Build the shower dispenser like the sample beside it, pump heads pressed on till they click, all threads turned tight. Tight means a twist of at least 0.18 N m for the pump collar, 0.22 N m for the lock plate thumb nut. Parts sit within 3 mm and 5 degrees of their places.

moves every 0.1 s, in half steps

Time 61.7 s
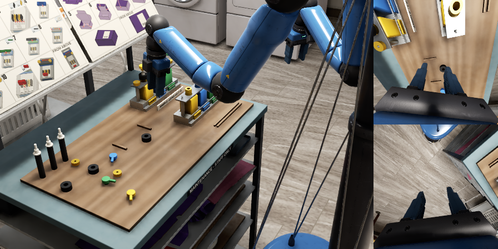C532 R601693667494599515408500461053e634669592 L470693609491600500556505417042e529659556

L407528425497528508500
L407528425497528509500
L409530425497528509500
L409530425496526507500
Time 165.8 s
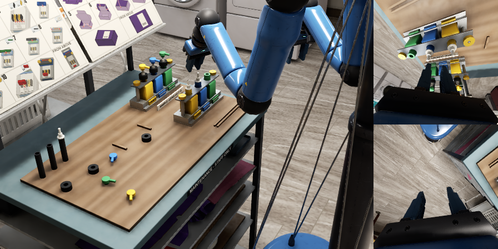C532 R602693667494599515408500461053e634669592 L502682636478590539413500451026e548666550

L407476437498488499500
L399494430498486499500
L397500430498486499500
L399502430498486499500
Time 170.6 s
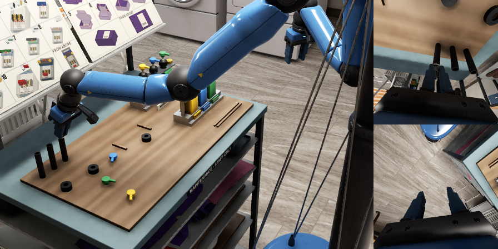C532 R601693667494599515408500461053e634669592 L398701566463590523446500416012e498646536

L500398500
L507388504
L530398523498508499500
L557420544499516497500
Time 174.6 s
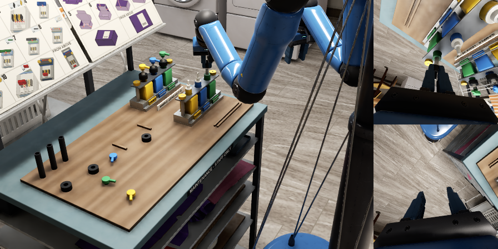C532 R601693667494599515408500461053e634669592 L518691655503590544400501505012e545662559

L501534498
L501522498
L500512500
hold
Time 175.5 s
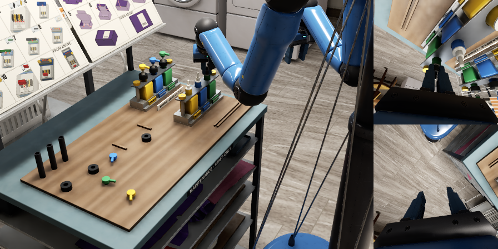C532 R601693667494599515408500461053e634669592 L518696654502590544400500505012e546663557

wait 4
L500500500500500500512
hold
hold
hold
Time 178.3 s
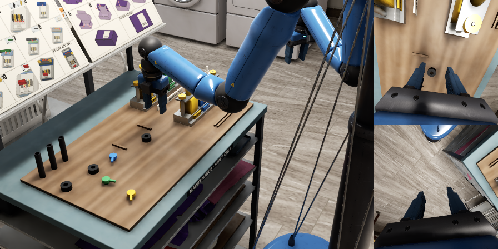C532 R601693667494599515408500461053e634669592 L470707600501600506589502454050e531663547

L451570446488420498500
L468564464492446499500
L485550482497474501500
L496526494499490502500
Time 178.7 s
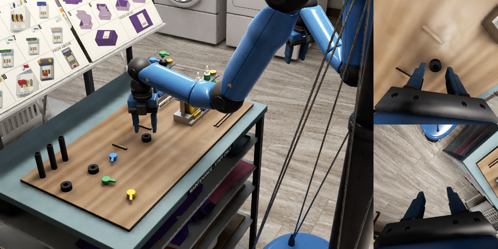C532 R601693667494599515408500461053e634669592 L463719592501600500600499493050e528662546

hold
hold
hold
L500504500
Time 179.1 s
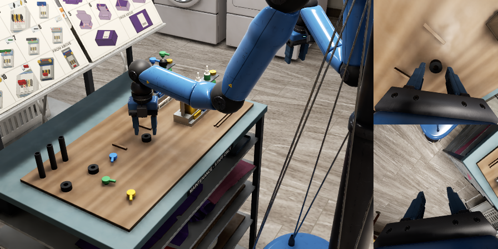C532 R601693667494599515408500461053e634669592 L463721592500600500600500496050e528662546

L500520500
L500534500
L502524501
L500508500
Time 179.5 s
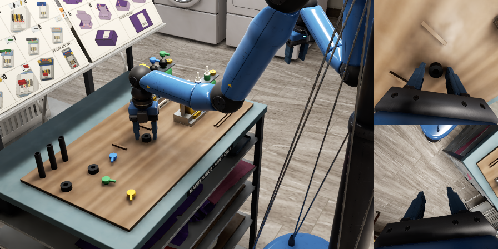C532 R601693667494599515408500461053e634669592 L463726592500600500600500496050e528662546

hold
L500500500499502502476
hold
L500500500500500500500
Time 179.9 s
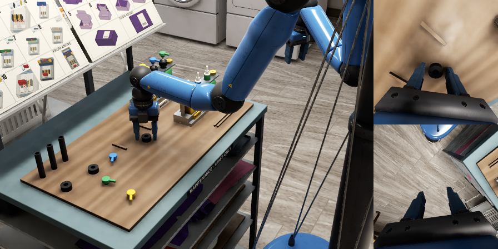C532 R601693667494599515408500461053e634669592 L463727592500600500600500495050e528662546

hold
hold
hold
hold
hold
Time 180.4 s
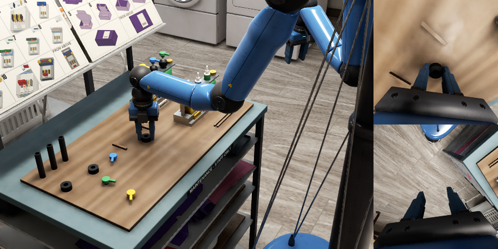C532 R601693667494599515408500461053e634669592 L463727592500600500600500495033e528662546

L507468504
L515434513500498500500
L530416531500496500500
L547410548498496499500
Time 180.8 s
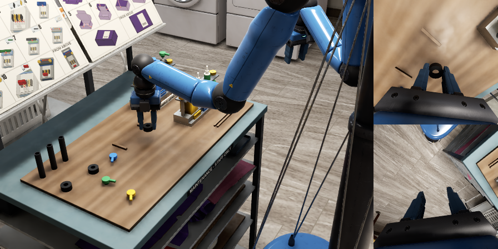C532 R601693667494599515408501461053e634669592 L466715595499600500600501497033e530662547

L555410556499494497500
L557414561503492499500
L559416564509494505500
L561418565515494511500
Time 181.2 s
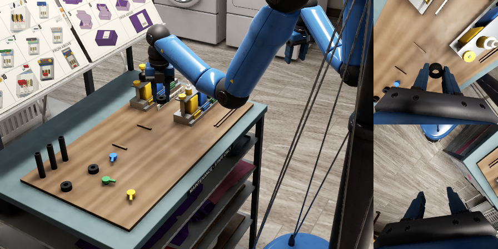C532 R601693667494599515408500461053e634669592 L477698607499600502600501501033e533662552

L563420563521494513500
L566426567523492514500
L573446573519492506500
L576470580511492497500
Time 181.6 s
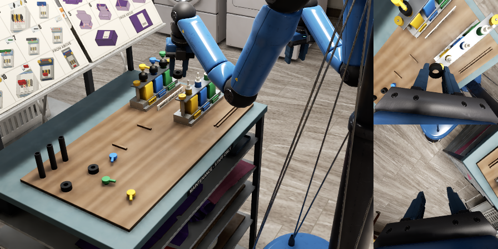C532 R601693667494599515408500461053e634669592 L493680623488598517599511508033e539662555

L577494585501492492500
L572514581491492489500
L550532557485496489500
L526538530483498488500
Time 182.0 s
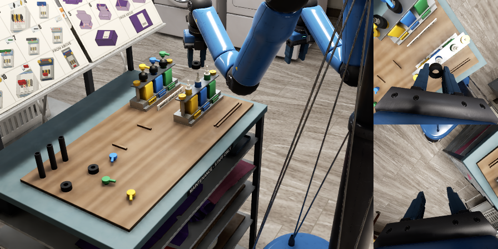C532 R601693667494599515408500461053e634669592 L508683640494599512599505513033e541658566

L509528510488498492500
L502512501495500496500
L499504497
hold
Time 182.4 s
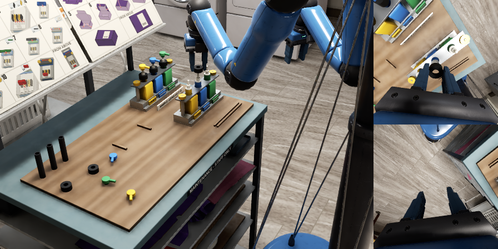C532 R601693667494599515408500461053e634669592 L509687641498600506599501513033e540656569

hold
hold
L498514499492500497500
L498528499487500496500
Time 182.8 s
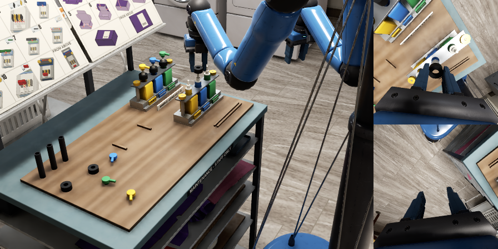C532 R601693667494599515408500461053e634669592 L509688641499600504599501513033e540656569

L498532499
L500532500
L501526498
L501520498
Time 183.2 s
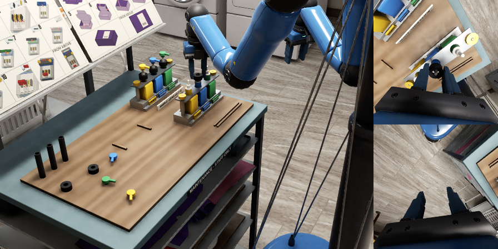C532 R601693667494599515408500461053e634669592 L509695641500600500599500513033e540656570

L501516498
L500512500
L499508502
L500506500
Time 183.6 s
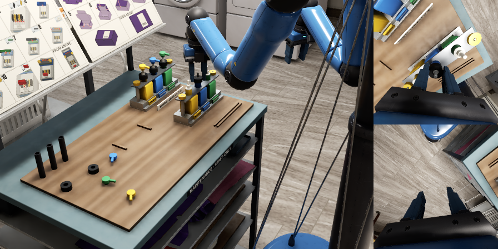C532 R601693667494599515408500461053e634668592 L509697641499600500599501513033e540656569

hold
hold
L500496500
L500486500
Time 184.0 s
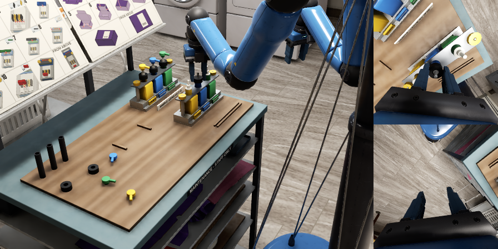C532 R601693667494599515408500461053e634669592 L509697641500600500599500513033e540656569

L499486502
hold
hold
hold
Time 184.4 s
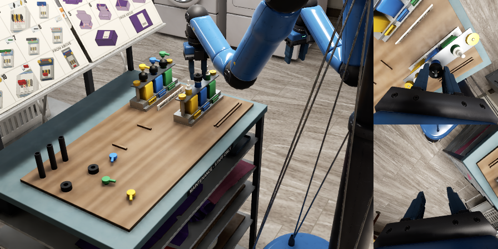C532 R601693667494599515408500461053e634669592 L509695641500600500599500513033e540656570

L501502498
L500506500498498499500
L500508500
L500508500
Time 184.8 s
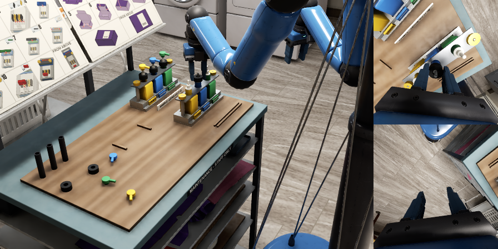C532 R601693667494599515408500461053e634669592 L509696641500600499599500514033e540656570

L500510500
L500508500
hold
hold
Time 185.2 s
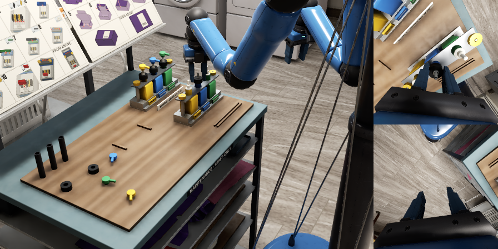C532 R601693667494599515408500461053e634669592 L509697641500600499599500514033e540656570

L503502499500550500490
L503502499500598500500
L501502498500616500500
L501502498501616498500
